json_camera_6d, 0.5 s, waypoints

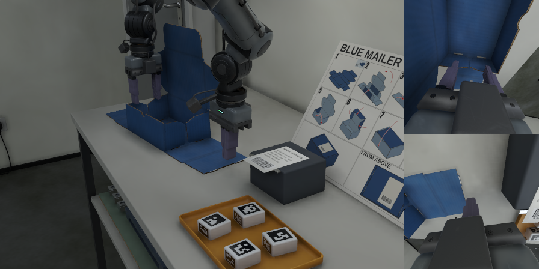R 62 42 1117, 0 90 43, 56 36 -75, 0. L -162 -109 1409, 4 93 37, -83 23 -50, 60. Base. Camera 511, -4 -92 -38
{"right": {"position": [0.062, 0.042, 1.117], "rotation": [0.832, -0.240, 0.501, 0.555, 0.355, -0.752], "gripper": 0.000}, "left": {"position": [-0.162, -0.109, 1.409], "rotation": [0.552, 0.291, -0.781, -0.833, 0.234, -0.501], "gripper": 0.060}, "base": [0.000, 0.000, 0.000]}

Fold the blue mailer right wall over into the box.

{"right": {"position": [0.067, 0.058, 1.131], "rotation": [0.832, -0.244, 0.498, 0.555, 0.354, -0.753], "gripper": 0.000}, "left": {"position": [-0.160, -0.102, 1.413], "rotation": [0.554, 0.287, -0.782, -0.832, 0.240, -0.501], "gripper": 0.060}, "base": [0.000, 0.001, 0.000]}
